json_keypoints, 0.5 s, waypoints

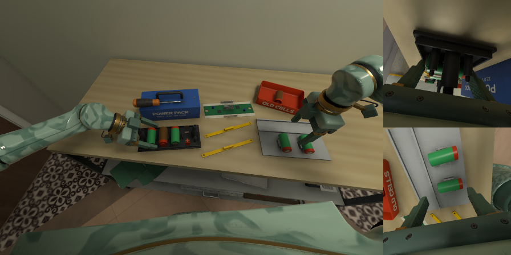R 364 -385 106, 1 0 -100, -98 18 -1, 79. L 430 111 30, 1 -73 -68, 100 -2 3, 82. Base. Camera 139 -7 522, 54 -5 -84, -9 -100 0
{"right": {"points": [362.7, -384.9, 225.5, 412.7, -394.0, 106.1, 315.7, -376.7, 104.9]}, "left": {"points": [429.5, 199.1, 112.3, 481.5, 110.4, 31.9, 379.1, 112.1, 29.1]}, "base": [0.0, 0.0, 0.000]}

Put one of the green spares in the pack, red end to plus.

{"right": {"points": [359.3, -382.0, 223.9, 408.5, -390.6, 104.2, 311.3, -374.3, 103.7]}, "left": {"points": [429.6, 197.9, 96.3, 480.0, 112.1, 12.0, 377.8, 113.7, 11.3]}, "base": [0.1, -0.1, 0.000]}
